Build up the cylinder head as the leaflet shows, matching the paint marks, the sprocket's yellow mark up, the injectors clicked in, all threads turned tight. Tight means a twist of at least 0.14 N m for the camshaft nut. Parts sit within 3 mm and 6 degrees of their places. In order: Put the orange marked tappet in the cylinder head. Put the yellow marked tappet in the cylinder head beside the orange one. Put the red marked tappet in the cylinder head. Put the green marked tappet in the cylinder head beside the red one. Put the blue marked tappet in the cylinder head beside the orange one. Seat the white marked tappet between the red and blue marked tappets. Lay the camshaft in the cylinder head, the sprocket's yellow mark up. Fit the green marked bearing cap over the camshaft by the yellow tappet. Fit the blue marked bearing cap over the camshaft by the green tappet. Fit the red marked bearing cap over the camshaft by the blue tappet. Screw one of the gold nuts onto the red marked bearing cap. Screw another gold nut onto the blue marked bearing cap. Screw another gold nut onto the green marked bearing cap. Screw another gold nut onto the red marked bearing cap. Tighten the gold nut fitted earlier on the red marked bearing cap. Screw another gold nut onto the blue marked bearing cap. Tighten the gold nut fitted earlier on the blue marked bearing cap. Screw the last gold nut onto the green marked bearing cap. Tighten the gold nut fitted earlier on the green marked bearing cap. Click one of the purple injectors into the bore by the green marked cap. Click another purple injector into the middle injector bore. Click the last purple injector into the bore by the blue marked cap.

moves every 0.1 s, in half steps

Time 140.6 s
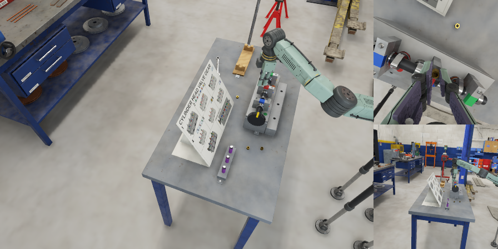C553 R586732491500600500502500600011e639693422

R500502500500614500500e494514501
R500502500500616500500
R500502500500616500500e494512501
R500502500500618500500
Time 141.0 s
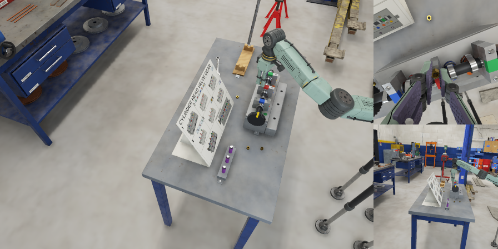C553 R586732491500600500576500565011e638696422

R500502500500614500500e496510501
R500502500498618500500
R500502500500616500500
R500502500500614500500e496512501
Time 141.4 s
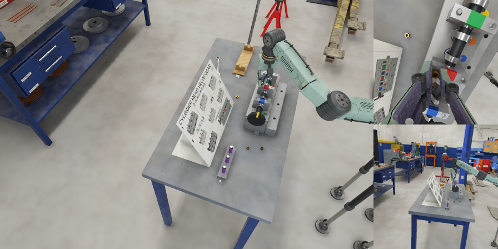C553 R586732491500600500600500495011e637699422

R500502500500616500500
R500502500500618500500e500498500
R500502500500616500500e505486497
R500502500500616500500
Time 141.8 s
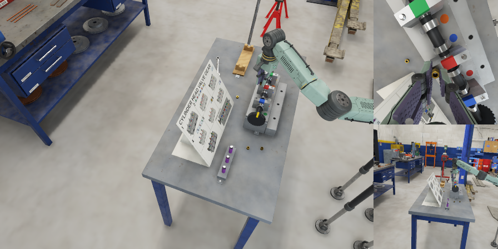C553 R586732491500600500553500415011e637699422

R500502500500618500500e498506501
R500502500500616500500
R500502500500616500500e498508501
R500502500500616500500
